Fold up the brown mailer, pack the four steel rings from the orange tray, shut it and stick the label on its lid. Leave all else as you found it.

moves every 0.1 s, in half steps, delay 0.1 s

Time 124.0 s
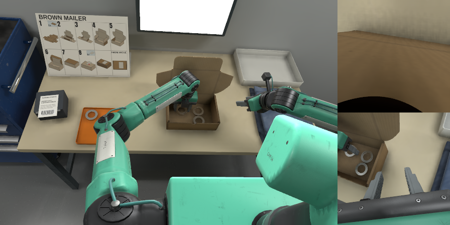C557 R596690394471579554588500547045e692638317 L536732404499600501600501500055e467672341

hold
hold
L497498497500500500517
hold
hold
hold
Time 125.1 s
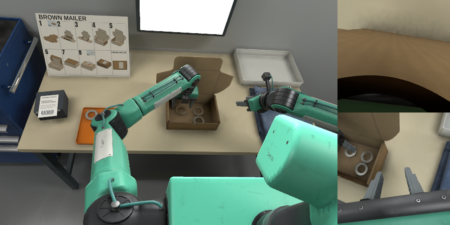C557 R596690394471579554588500547045e692638317 L534718404499600501600501500072e464668343

L450410491e454464507
L425428488e437470496
L410446488e428476485
L400466490
L394478490
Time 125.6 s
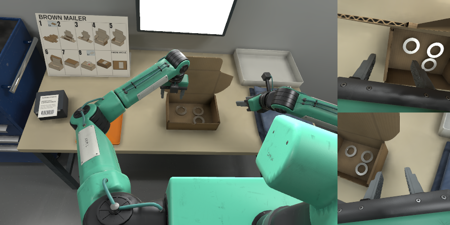C557 R596690394471579554588500547045e692638317 L518702402500600501600500500072e451662342

L394484490
L395488493
L395492493
L393494492
L393496489
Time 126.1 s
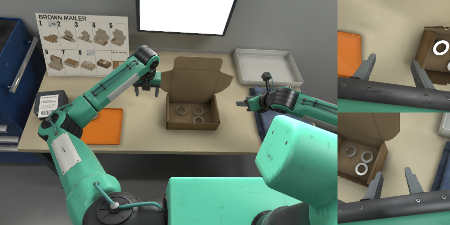C557 R596690394471579554588500547045e692638317 L490699400500600501600500500072e431659332

L393500486e439478457
L394504485
L397508482
L396516479
L398518480
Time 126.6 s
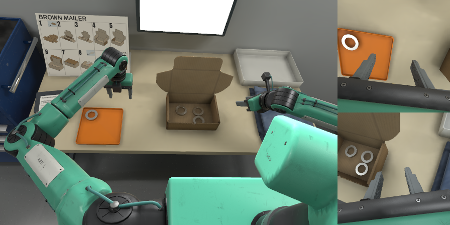C557 R596690394471579554588500547045e692638317 L462700396500600501600500500072e415655319

L401524480
L402532481
L412540485
L431542490
L458532493
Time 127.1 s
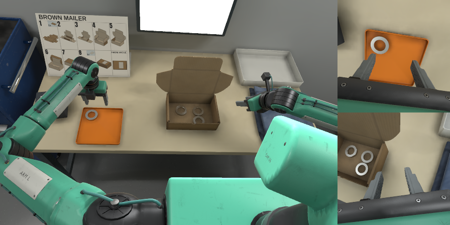C557 R596690394471579554588500547045e692638317 L438709392500600500600500500072e404652305

L483516496
hold
L501498498
hold
L501498498500500500460
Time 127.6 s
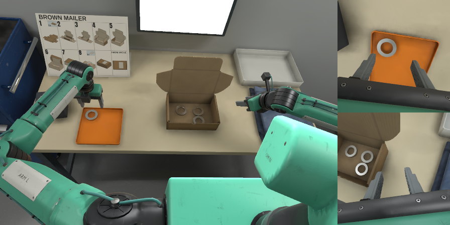C557 R596690394471579554588500547045e692638317 L434713392500600500600500500072e403653303

L501498498500500500460
L501496498500500500465
hold
hold
hold
L501516498
